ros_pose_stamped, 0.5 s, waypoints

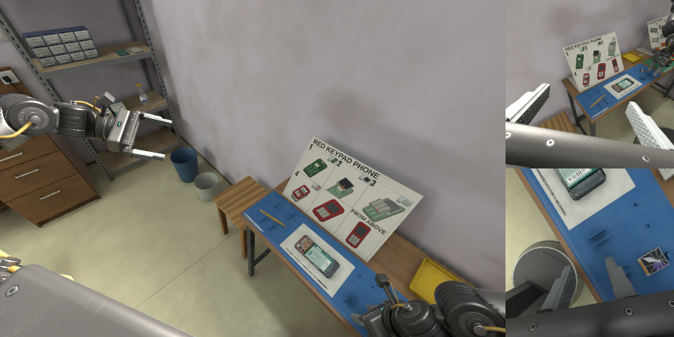R 353 -228 70, 24 21 -95, 65 -76 -1, 46. L 498 415 424, 43 -82 -38, -90 -35 -26, 110. Camera 128 27 775, 68 23 -70, 32 -95 0
right_pose: {position: {x: 0.3532, y: -0.2278, z: 0.0705}, orientation: {x: -0.927, y: -0.340, z: -0.150, w: 0.058}}
right_gripper: {position: 0.0456}
left_pose: {position: {x: 0.4980, y: 0.4154, z: 0.4237}, orientation: {x: 0.642, y: -0.526, z: 0.513, w: 0.221}}
left_gripper: {position: 0.1100}

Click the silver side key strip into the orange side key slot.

right_pose: {position: {x: 0.2669, y: -0.3186, z: 0.0707}, orientation: {x: -0.963, y: -0.241, z: -0.119, w: 0.029}}
left_pose: {position: {x: 0.4975, y: 0.4152, z: 0.4239}, orientation: {x: 0.642, y: -0.526, z: 0.513, w: 0.220}}
